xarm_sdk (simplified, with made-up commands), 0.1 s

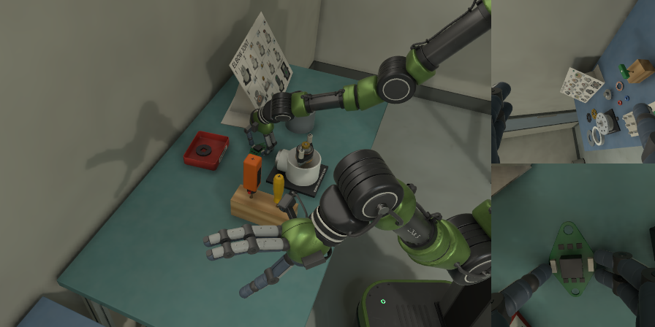R 662 -411 839, 7 -5 -100, -77 63 -9, 45, tips 0 -32 145, 12 30 146, -12 31 146. L 717 391 1312, 92 25 -32, -31 -8 -95, 126, tips 0 75 145, 12 -74 147, -12 -74 147. Base. Camera 696 751 1888, 1 -72 -70, -100 -1 0
right.set_servo_cartesian([661.6, -411.3, 839.2, -174.9, 0.3, -128.9])
right.set_gripper_position(305)
right.move_thumb(0.0, -31.8, 145.4)
right.move_index(11.5, 30.3, 146.3)
right.move_middle(-11.5, 30.7, 146.4)
left.set_servo_cartesian([717.5, 390.6, 1312.2, -108.4, -0.1, -75.0])
left.set_gripper_position(850)
left.move_thumb(0.0, 75.2, 145.4)
left.move_index(11.5, -74.1, 146.5)
left.move_middle(-11.5, -74.1, 146.5)
base.move(0.0, 0.0, 0.0)

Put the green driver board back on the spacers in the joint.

right.set_servo_cartesian([661.5, -411.4, 838.6, -174.9, 0.3, -128.9])
right.set_gripper_position(299)
right.move_thumb(0.0, -29.9, 145.4)
right.move_index(11.5, 29.0, 146.4)
right.move_middle(-11.5, 28.8, 146.4)
left.set_servo_cartesian([717.4, 390.5, 1312.2, -108.5, 0.0, -75.0])
base.move(0.1, -0.3, 0.0)
